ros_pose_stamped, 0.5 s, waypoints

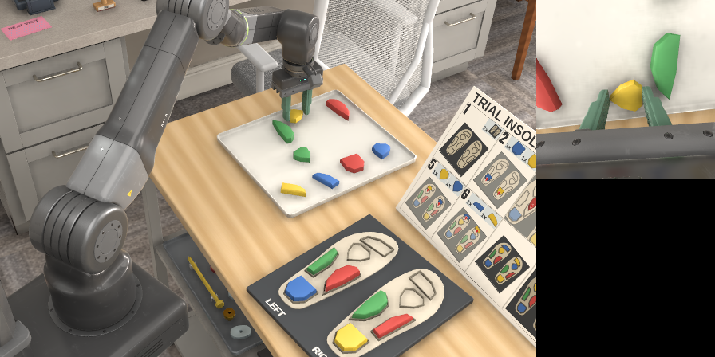R 739 96 29, 0 0 -100, -94 33 0, 42. Base. Camera -363 -772 1102, 56 48 -68, 66 -75 1
pose: {position: {x: 0.7389, y: 0.0957, z: 0.0295}, orientation: {x: 0.577, y: -0.817, z: 0.001, w: 0.003}}
gripper: {position: 0.0419}
base: {forward: 0.0000, left: 0.0000, turn_left: 0.000}

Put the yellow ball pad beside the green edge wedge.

pose: {position: {x: 0.7054, y: 0.0477, z: 0.0680}, orientation: {x: 0.739, y: -0.674, z: -0.003, w: 0.002}}
gripper: {position: 0.0319}
base: {forward: 0.0003, left: 0.0001, turn_left: 0.000}
